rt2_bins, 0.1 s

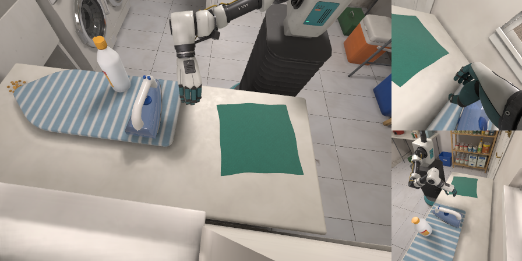R 533 -483 156, 6 -3 -100, 93 37 5, 38, tips 15 20 125, 21 73 125, 4 73 125, -12 74 122, -28 76 109. Camera 943 -436 709, -44 -3 -90, -13 99 3

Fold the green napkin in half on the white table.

0 124 141 119 131 131 142 155 128 128 128 128 128 128 128 128 128 128 128 128 128 128 128
